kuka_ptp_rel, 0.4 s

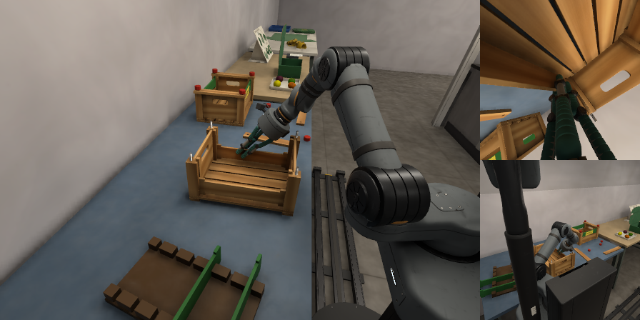R joints -18 86 50 85 42 54 54, 555 -347 847, 63 3 -78, -4 100 0, 13. Torso joints 683. Base. Camera 394 441 1361, 17 -81 -56, -97 -23 3

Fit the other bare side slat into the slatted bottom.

PTP_REL {A1 9.17, A2 -8.86, A3 3.47, A4 -8.11, A5 -4.58, A6 3.44, A7 3.91}
GRIP(0.0)
